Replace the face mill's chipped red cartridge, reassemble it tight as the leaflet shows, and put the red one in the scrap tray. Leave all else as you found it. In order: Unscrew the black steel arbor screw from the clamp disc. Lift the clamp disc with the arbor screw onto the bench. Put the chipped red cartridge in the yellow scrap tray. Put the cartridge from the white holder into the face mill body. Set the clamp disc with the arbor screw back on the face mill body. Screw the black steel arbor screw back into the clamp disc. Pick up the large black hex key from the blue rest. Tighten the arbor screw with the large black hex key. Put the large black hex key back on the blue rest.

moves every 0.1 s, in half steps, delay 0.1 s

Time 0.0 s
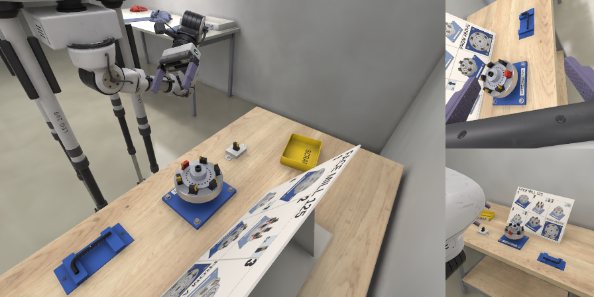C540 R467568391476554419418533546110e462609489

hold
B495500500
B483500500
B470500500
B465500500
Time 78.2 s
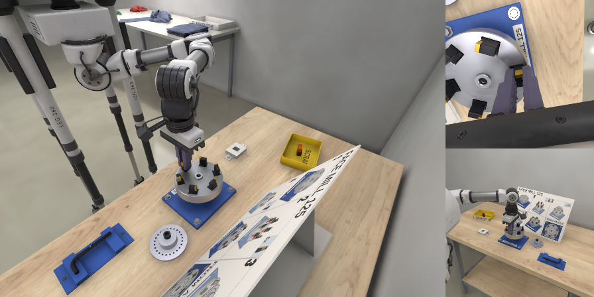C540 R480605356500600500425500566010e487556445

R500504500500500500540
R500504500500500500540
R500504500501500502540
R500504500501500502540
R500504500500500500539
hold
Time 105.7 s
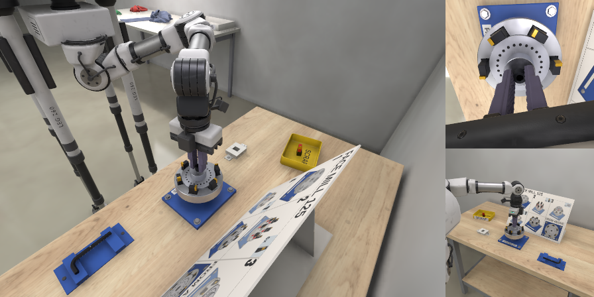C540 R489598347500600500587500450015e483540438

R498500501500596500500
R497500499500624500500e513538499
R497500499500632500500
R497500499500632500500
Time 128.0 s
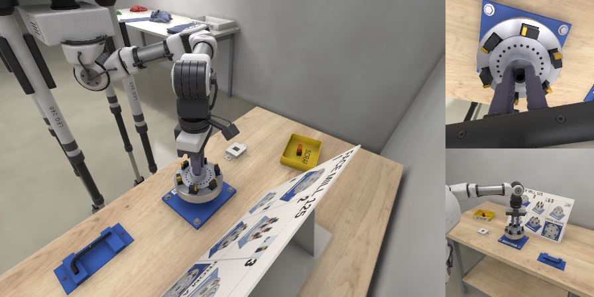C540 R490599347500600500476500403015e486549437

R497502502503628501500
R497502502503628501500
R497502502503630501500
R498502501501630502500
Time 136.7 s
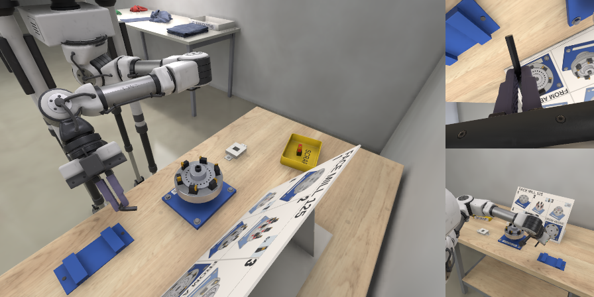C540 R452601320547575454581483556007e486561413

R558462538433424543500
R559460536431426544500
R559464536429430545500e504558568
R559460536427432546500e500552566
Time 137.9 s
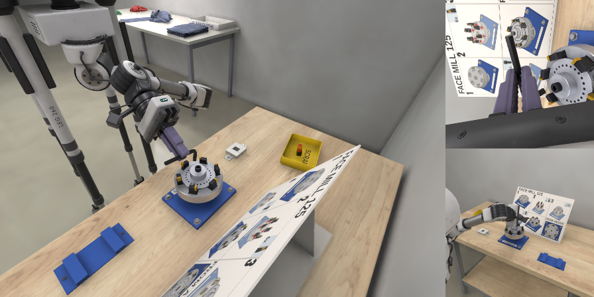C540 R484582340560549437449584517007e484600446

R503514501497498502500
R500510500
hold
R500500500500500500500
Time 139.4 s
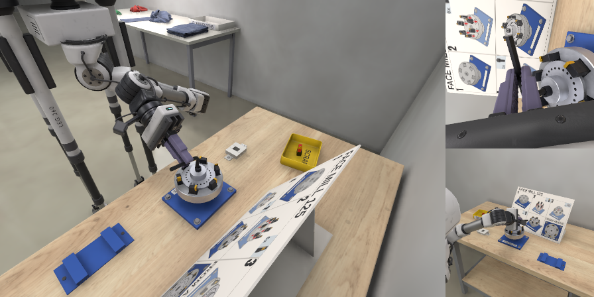C540 R486588340561547436446583510007e482607448

R501504502
R502504503500500500500
R503504505
R500504504502500499500
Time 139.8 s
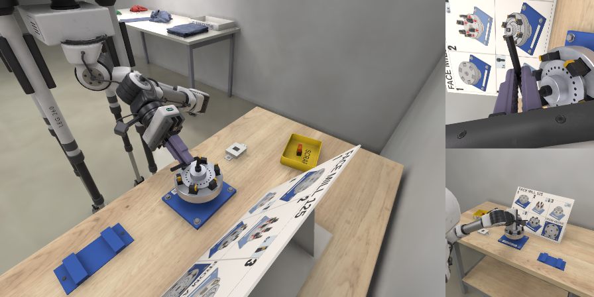C540 R486588341561546436446584510007e481607449

R497506499512500493500
R495510496523500484500
R493514492530498480500e528434473
R494514494528500481500e527418483
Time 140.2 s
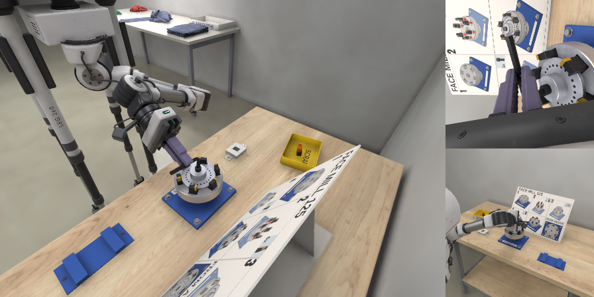C540 R486589340564547439451586516007e483604448

R495510496521500488500e522426489
R498506497512500493500e513448494
R499504498e507464496
Re505474504
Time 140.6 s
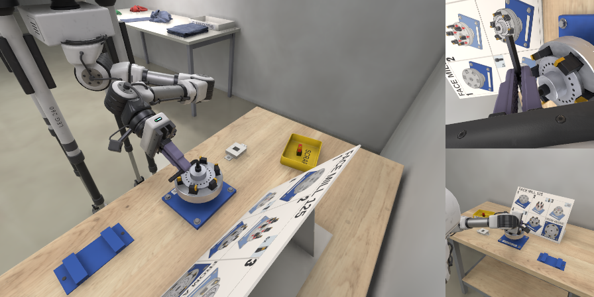C540 R485591339569549447460587529007e487591445

hold
R498500501
hold
hold
R497500502500512500500
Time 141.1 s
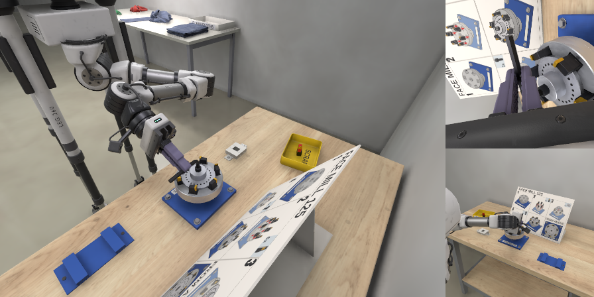C540 R485592339569549447461587529007e488587446

R493500504500522500500
R491498508500528500500
R491498508500530500500
R491500508500530500500
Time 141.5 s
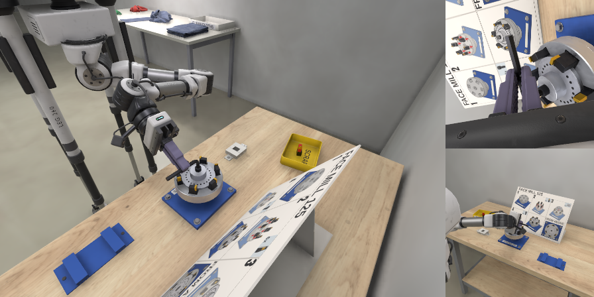C540 R484592340561549437465587534007e486589453

R492500510500530500500
R492500510500530500500
R492500510500530500500
R493500511502530499500
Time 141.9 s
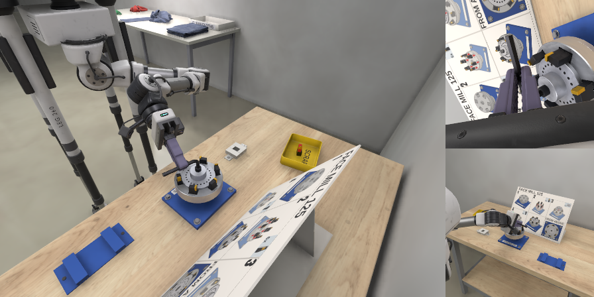C540 R482592341547548426473587540007e482591465

R493500511502530499500
R494498513502530499500
R494498513502530499500
R495498515502530499500
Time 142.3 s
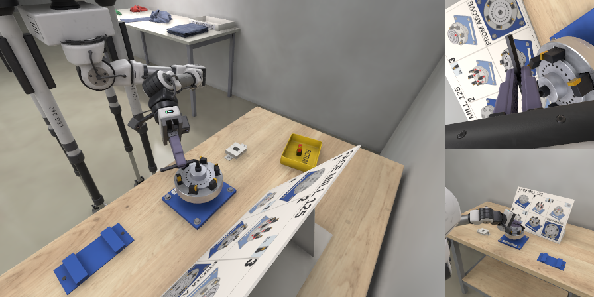C540 R481592342530549418481587545007e478591475

R497498514501528497500
R498498513501518497500
hold
hold
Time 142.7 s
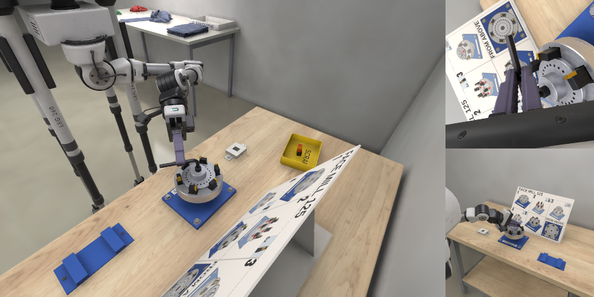C540 R480592344517548414488587547007e475589481

hold
R502498503502492499500
R503498501502482499500
R503496498501480497500
R503494498499486498500
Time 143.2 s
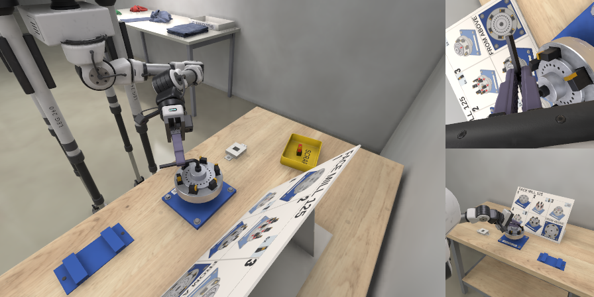C540 R480592343523549416485587547007e476589480

R503490501500492500500
R503488501
R501486502
R497486499502502496500
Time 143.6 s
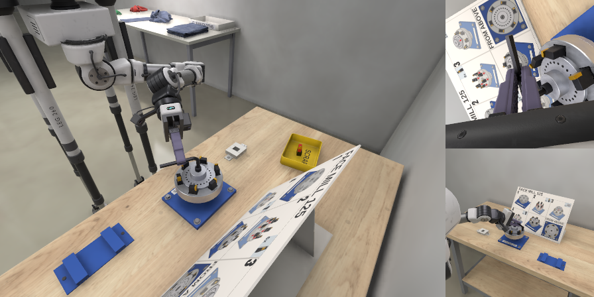C540 R481590343528549417483587546007e477589478

R490488492509506488500
R482492485516514476500
R466504474528524457500
R453516465539536444500
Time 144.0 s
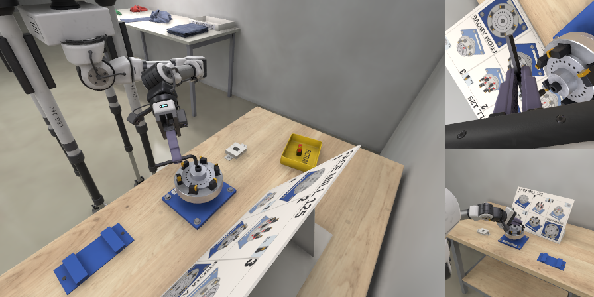C540 R478588341528552419496585553007e479583475

R443528455550546432500
R438538451556554426500
R432542450558558425500
R432544450560562429500
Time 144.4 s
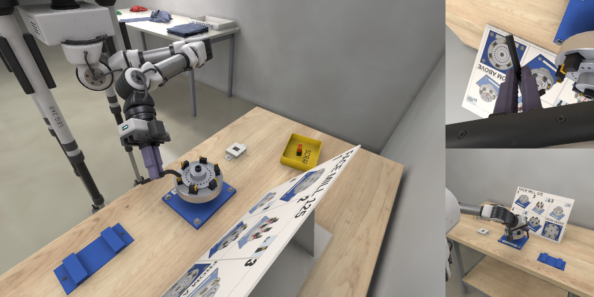C540 R467595333531563429552551569007e485561460

R432542450560566433500e496422362
R432542450562568437500e496466358
R432544450563572441500e494498359
R432544450564576443500e485506359
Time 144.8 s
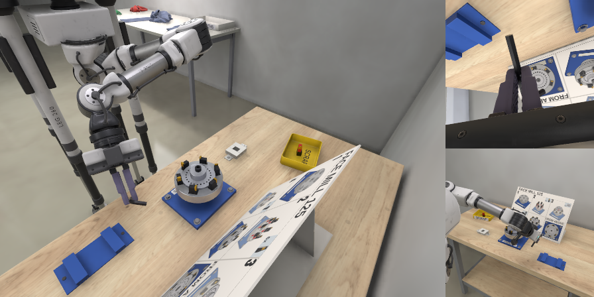C540 R453603323534575443590492544007e485544432

R433544452562578448500e470498366
R432544453563578453500e466510371
R439540457558574460500e462510387
R447540462550566467500
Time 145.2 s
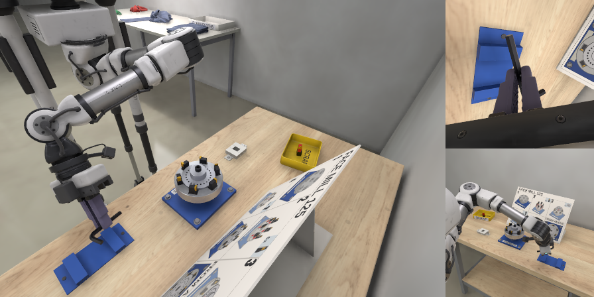C540 R439612313536584459587454481007e480545405

R462536472538550477500
R472530482526534484500
R488522491512516493500
R495514496503506498500
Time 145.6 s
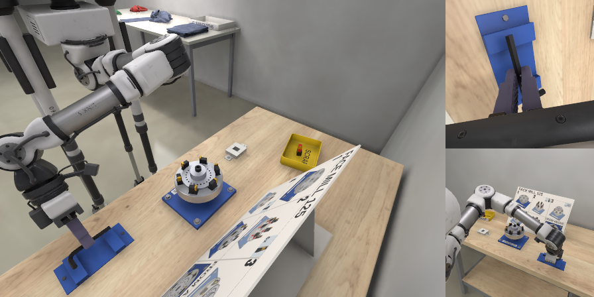C540 R433618308538587468569451447007e472545389

R500506500
hold
R500500500500500500500
hold
R500500500
R500500500502500499500
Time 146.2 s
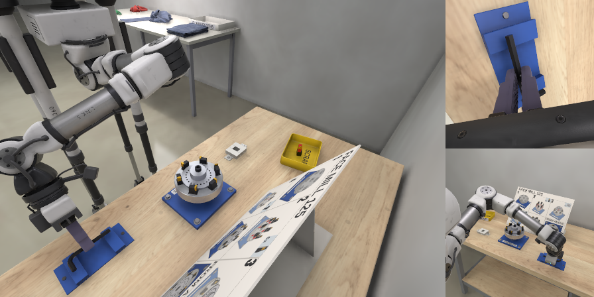C540 R432620308538587469567451444007e472546388

R500504500502498496500
R500508500503498493500
R498512501503496493500
R498512501
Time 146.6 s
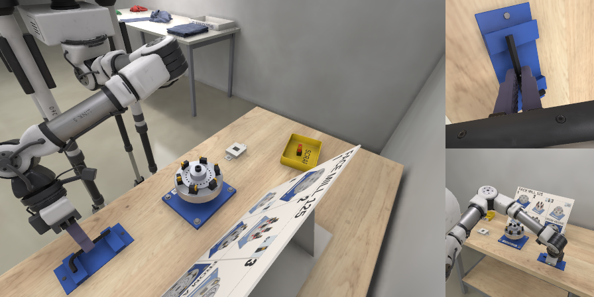C540 R432621308540587471566450444007e470546387

R498510501501498497500
R500506500
hold
hold
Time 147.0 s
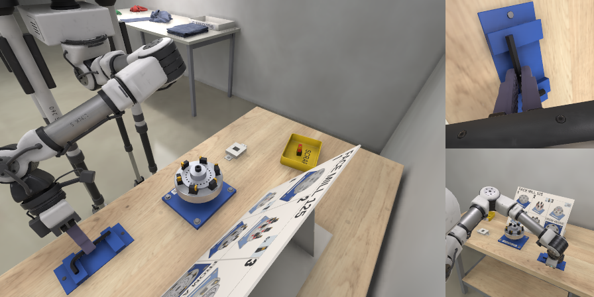C540 R432623308542586472566449444007e469547385

hold
R501500502500500500511
hold
hold
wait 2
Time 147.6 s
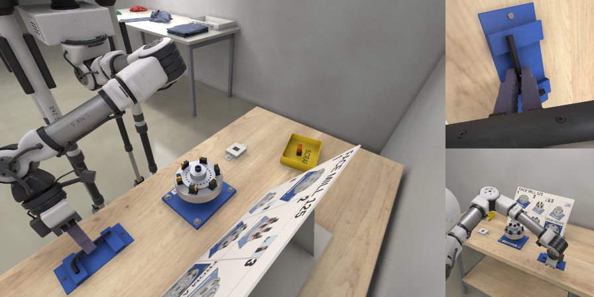C540 R432623308542586472566449444013e469547385

hold
R498496501
R497490502
R491484505
R488476507
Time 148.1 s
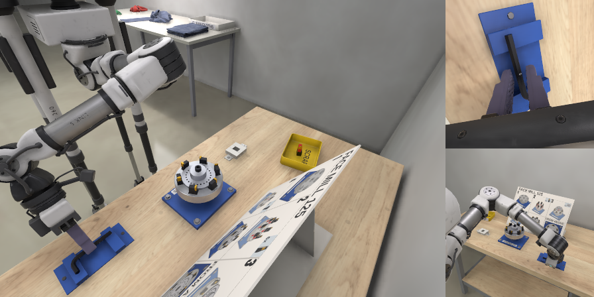C540 R432623308542586472566449444018e469546385

R486474508
R490478506
R493488504
R498494501
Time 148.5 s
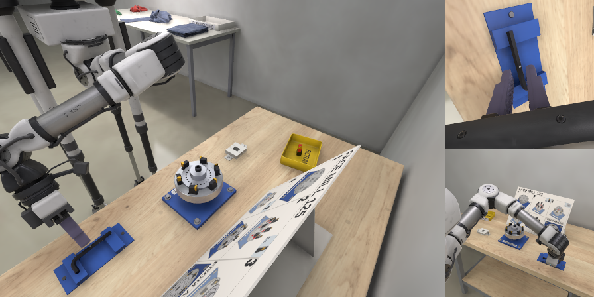C540 R430618310542586472566449444018e469543385

R500498500
hold
hold
R500494500500500500540
R500484500501500502540
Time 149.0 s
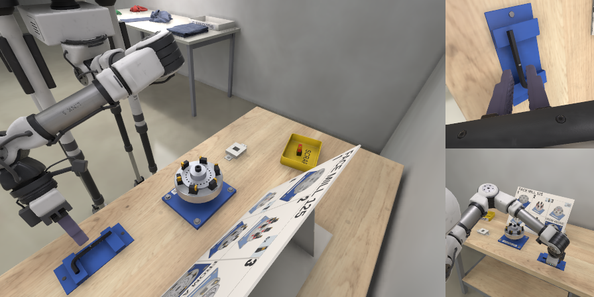C540 R429617310542586472566449444018e469543385

R498470504499498505540
R496458509496494509540e511492522
R491448517494486518540e524516528
R490442522493482523540e532528534
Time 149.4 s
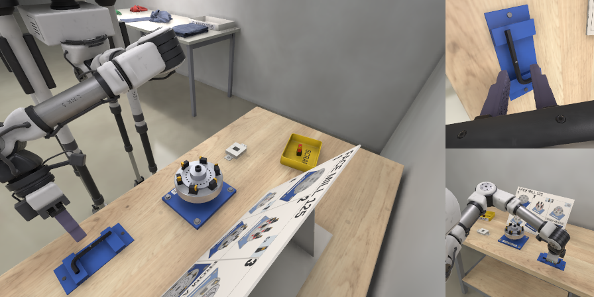C540 R429612311540587472568451446035e469541388

R489438528492478528540
R487436533489476532540
R486436534488474535532
R487438533488474535500
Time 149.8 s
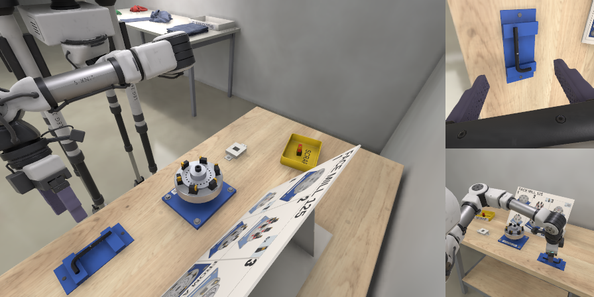C540 R426599316527592471583462459093e476544396

R487444529489476532500
R489452525492480528500
R493466519494484520500
R495478510497490514500
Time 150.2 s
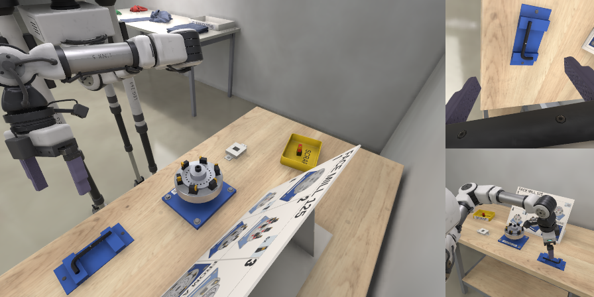C540 R424588323511594467595480476110e480545406

R496490505
hold
hold
R500500500
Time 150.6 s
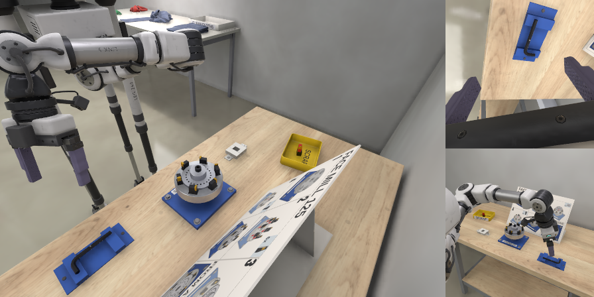C540 R423585324507594466597486481110e481546408

hold
hold
hold
hold
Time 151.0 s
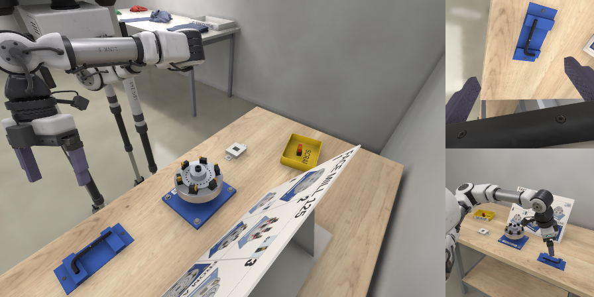C540 R423585324507594466597486480110e481546408

hold
hold
hold
hold
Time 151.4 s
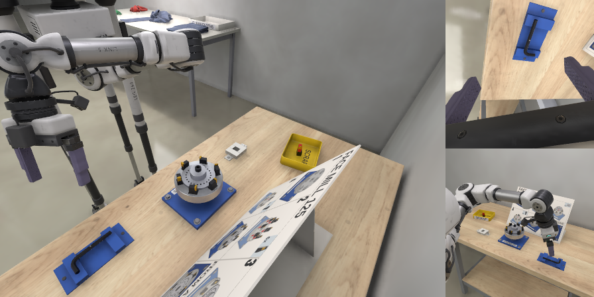C540 R423585324507594467597486480110e481546408

done
